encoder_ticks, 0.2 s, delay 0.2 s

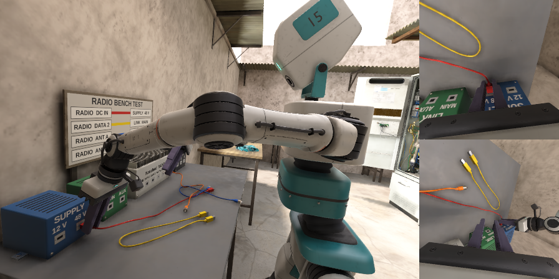R joints 69 22 -62 83 87 -66 56, 550 64 158, 14 70 -70, 0 71 71, 26. L joints 97 39 -118 69 93 -52 31, 660 317 46, 37 0 -93, 0 100 0, 18. Torso joints 381. Base. Camera 230 774 397, 22 -96 -14, -97 -24 8
2834,2293,1348,2998,3037,1303,2680,26,3157,2497,708,2832,3103,1461,2404,18,381,0,0,2048

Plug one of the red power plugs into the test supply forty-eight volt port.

2834,2291,1348,2994,3038,1302,2677,26,3150,2496,713,2822,3106,1468,2392,0,381,0,0,2048
